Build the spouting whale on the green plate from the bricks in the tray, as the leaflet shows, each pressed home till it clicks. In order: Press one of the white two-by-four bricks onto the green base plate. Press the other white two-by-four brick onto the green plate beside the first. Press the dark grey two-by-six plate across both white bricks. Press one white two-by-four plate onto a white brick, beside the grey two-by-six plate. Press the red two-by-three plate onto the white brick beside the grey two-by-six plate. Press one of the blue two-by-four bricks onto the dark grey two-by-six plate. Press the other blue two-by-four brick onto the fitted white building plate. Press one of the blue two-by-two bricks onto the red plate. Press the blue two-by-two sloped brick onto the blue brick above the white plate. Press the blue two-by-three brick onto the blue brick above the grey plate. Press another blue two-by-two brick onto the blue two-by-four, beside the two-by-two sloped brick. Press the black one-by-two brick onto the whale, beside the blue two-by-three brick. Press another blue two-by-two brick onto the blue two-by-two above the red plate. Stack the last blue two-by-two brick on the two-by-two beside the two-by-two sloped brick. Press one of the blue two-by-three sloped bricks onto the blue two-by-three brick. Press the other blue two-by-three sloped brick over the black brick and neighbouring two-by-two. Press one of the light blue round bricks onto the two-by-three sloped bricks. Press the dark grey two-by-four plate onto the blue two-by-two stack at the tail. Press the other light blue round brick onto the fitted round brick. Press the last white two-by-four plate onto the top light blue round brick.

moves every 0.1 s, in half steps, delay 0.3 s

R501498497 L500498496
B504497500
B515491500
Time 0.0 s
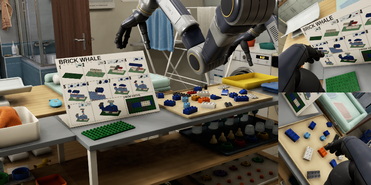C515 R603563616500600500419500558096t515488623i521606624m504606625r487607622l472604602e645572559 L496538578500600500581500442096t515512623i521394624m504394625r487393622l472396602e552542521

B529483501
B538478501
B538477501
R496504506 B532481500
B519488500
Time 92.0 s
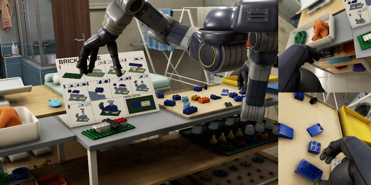C515 R625604660499600500494500600038t515520624i523573625m506573625r490541566l478539559e612606583 L473547502500600500582500443096t515512623i521394624m504394625r487393622l472396602e522521547

hold
hold
hold
R499498496
hold
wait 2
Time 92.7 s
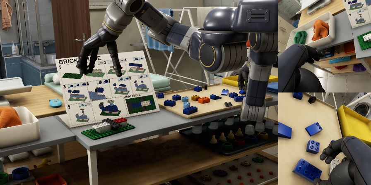C515 R625604660500600500494500600038t515520624i523573625m506573625r490541566l478539559e612606583 L473547502500600500582500443096t515512623i521394624m504394625r487393622l472396602e522521547

R490512495
R480528493
R485536493
R494536496
R499526498
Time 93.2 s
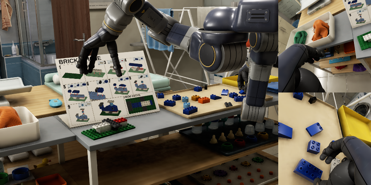C515 R623607659500600500494500600038t515520624i523573625m506573625r490541566l478539559e612607579 L473547502500600500582500443096t515512623i521394624m504394625r487393622l472396602e522521547

R502516499
hold
hold
hold
Rt500505500i500495500m500495500
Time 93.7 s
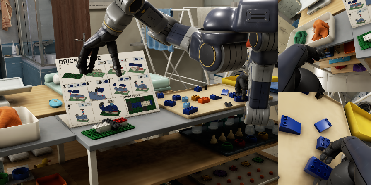C515 R622613659500600500494500600038t515520624i523573625m506573625r490541566l478539559e613608574 L473547502500600500582500443096t515512623i521394624m504394625r487393622l472396602e522521547

hold
R501496497t500505500i500495500m500495500
R501490497t500504500i500495500m500495500
R501466497t500505499i500497499m500497499
R495444498t501519495i499492498m500492497r500500498l501500498
R465442492500498500500t503532488i498486495m499487494r500500497
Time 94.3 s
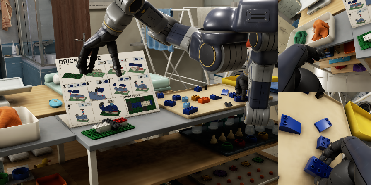C515 R622613659500600500494500600030t515524624i523569626m506569625r490541566l478539559e613608574 L473547502500600500582500443096t515512623i521394624m504394625r487393622l472396602e522521547

R432454483500496500500t504534487i498484495m499485494l501501497
R410472476500494500500t504534487i498482494m499483493r500500497
R400486473500490500500t503533487r500500497l501500498
R399494470498488501500t503532487l500500498
R398496468498488501500t503530488i499484495m499485494r500500497l500500498
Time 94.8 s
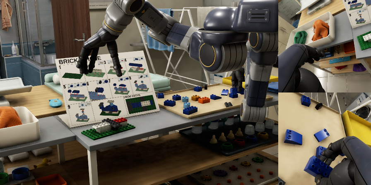C515 R612601657500600500492500600025t515527624i523567625m506567625r490541563l479540557e611607580 L473547502500600500582500443096t515512623i521394624m504394625r487393622l472396602e522521547

R400496467500490500500t503528490i499485496m499486495l500500498
R399496465500490500500t502526491i499486496m500487495r500500497l500501498
R401496463500488500500t502525491l500501498
R402498460500488500500t502524492i498487496m500488495r499501498l500501498
R403498457501490502500t502522493i498488497m499488496
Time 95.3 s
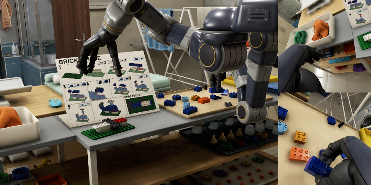C515 R581599648500600500481500598026t515527624i524567625m506567625r491540559l479540553e608607579 L473547502500600500582500443096t515512623i521394624m504394625r487393622l472396602e522521547

R404496455501490502500m499489496l500501499
R406496454498488501500t502521494r500501499
R405496452498488501500e472490521
R406496450500488500500
R408496447500490500500t502523493r500501499
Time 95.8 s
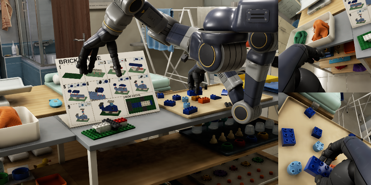C515 R557599638500600500472500596026t515526624i523568625m506567625r490541557l478541551e602605581 L473547501500600500582500443096t515512623i521394624m504394625r487393622l472396602e522521547

R409498445501490502500
R411498444501488502500t502525492i499488496m499488495
R414496441500488500500
R413496439498490501500
R415496438499490503500t503527491i499487496
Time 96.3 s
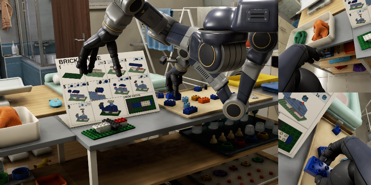C515 R531598625500600500463500593026t515526624i523567625m506567625r490543556l478542551e592602585 L472547501500600500582500443096t515512623i521394624m504394625r487393622l472396602e522521547

R417496437501488502500t503528490m500487495
R420496434500488500500i498486496
R421496431500490500500
R420496430501490502500
R422496429499488503500
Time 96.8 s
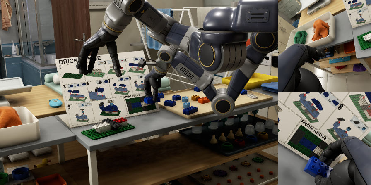C515 R505598606501600500452500588026t515526624i524567625m506567625r490543556l478542551e578595584 L472547501500600500582500443096t515512623i521394624m504394625r487393622l472396602e522521547

R425496426498488501500
R427496425500488500500t503526491i499487496
R430498426501490502500
R435502430499490503500
R448510441499492503500t502525492m499488496
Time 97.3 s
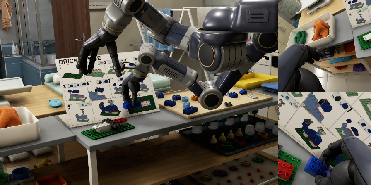C515 R485597589501600500444501583026t515526624i523567625m506567625r490543556l478542551e564586577 L472547501500600500582500443096t515512623i521394624m504394625r487393622l472396602e522521547

R462514455501494502500
R480510475501496502500
R495502493
hold
hold
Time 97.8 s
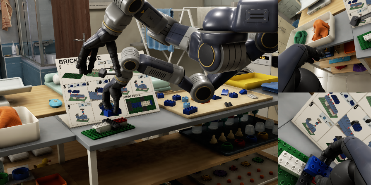C515 R469600572501600500438500578026t516526624i524567625m506567625r490543556l478542551e556578571 L472547501500600500582500443096t515512623i521394624m504394625r487393622l472396602e522521547

Rt502524492i498488496
Ri498488497
R505498502m500489496
R506498504m500488495
Ri499487496
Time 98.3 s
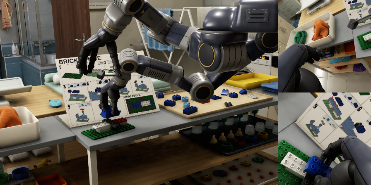C515 R469600573500600500438500578026t515526624i523567625m506567625r490543556l478542551e557579571 L472547501500600500582500443096t515512623i521394624m504394625r487393622l472396602e522521547

hold
hold
R503512497500498500500
R504524494
R505522496
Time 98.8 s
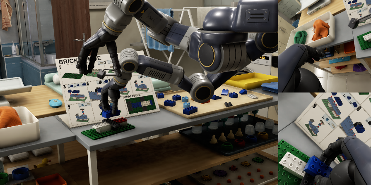C515 R470600573500600500438500578026t516526624i523567625m506567625r490543556l478542551e557579571 L472547501500600500582500443096t515512623i521394624m504394625r487393622l472396602e522521547

R504514499
R504512500
R503508501
R503504501
hold
